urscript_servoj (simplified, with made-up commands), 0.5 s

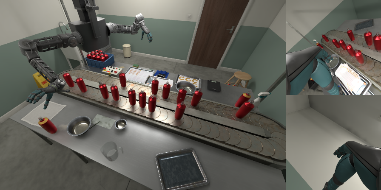R joints -8 100 -26 100 -28 -74 121, 509 -733 1295, 48 -80 -36, 39 -17 91, 96, tips 15 -12 123, 21 106 124, 4 106 125, -13 107 122. L joints 3 72 25 131 72 -92 32, 427 386 1348, 0 0 -100, -100 0 0, 96, tips 15 12 123, 21 -106 124, 4 -106 125, -13 -107 122. Torso joints 563. Base. Camera 1301 -687 1837, -47 54 -70, 76 65 -1
right: servoj([-0.1393, 1.7453, -0.4613, 1.7432, -0.4809, -1.2882, 2.1148])
right: rq_move(0)
right: set_thumb([0.015, -0.012, 0.123])
right: set_index([0.021, 0.106, 0.124])
right: set_middle([0.004, 0.106, 0.125])
right: set_ring([-0.013, 0.107, 0.122])
left: servoj([0.0587, 1.2652, 0.4301, 2.2825, 1.2631, -1.6047, 0.5555])
left: rq_move(0)
left: set_thumb([0.015, 0.012, 0.123])
left: set_index([0.021, -0.106, 0.124])
left: set_middle([0.004, -0.106, 0.125])
left: set_ring([-0.013, -0.107, 0.122])
set_torso([0.563])
set_base([0.000, 0.000, 0.0000])

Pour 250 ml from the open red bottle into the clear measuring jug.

right: servoj([0.0293, 1.1726, -0.3400, 1.4941, -0.8078, -1.2491, 2.0205])
left: servoj([0.0590, 1.2636, 0.4308, 2.2821, 1.2630, -1.6052, 0.5544])
set_base([0.000, 0.000, 0.0002])
